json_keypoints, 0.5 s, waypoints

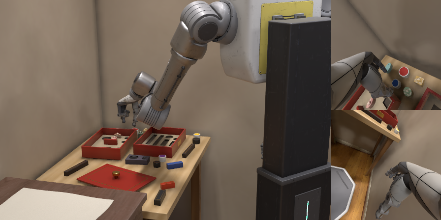R 224 -246 766, -12 -6 -99, 93 35 -13, 104, tips 9 -10 133, 25 112 135, 7 113 135, -11 113 131. L 695 214 878, 2 2 -100, -94 -35 -2, 33, tips 13 -17 134, 17 -85 136, 7 -47 80, -11 -43 71. Base. Camera -1106 1040 1519, 83 -47 -29, -50 -87 -2
{"right": {"points": [238.5, -239.0, 884.8, 166.5, -267.5, 774.2, 281.1, -224.1, 757.6], "thumb": [8.8, -10.0, 133.1], "index": [24.9, 112.3, 134.9], "middle": [6.5, 112.7, 135.3], "ring": [-11.4, 113.2, 131.3]}, "left": {"points": [693.1, 211.8, 998.2, 670.6, 204.8, 877.6, 720.1, 223.1, 878.9], "thumb": [13.0, -16.7, 133.8], "index": [16.7, -84.5, 135.6], "middle": [6.5, -46.9, 79.9], "ring": [-10.7, -43.4, 71.0]}, "base": [0.0, 0.0, 0.000]}

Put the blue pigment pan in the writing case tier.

{"right": {"points": [238.8, -239.1, 884.7, 166.8, -267.5, 774.1, 281.4, -224.1, 757.5], "thumb": [8.8, -9.9, 133.1], "index": [24.9, 112.2, 134.9], "middle": [6.5, 112.7, 135.4], "ring": [-11.4, 113.0, 131.4]}, "left": {"points": [693.1, 209.8, 977.5, 671.1, 202.5, 856.8, 721.2, 219.9, 858.3], "thumb": [13.5, -16.3, 133.8], "index": [16.8, -84.7, 135.6], "middle": [6.6, -46.9, 80.0], "ring": [-10.6, -43.4, 71.1]}, "base": [0.0, -0.1, 0.000]}
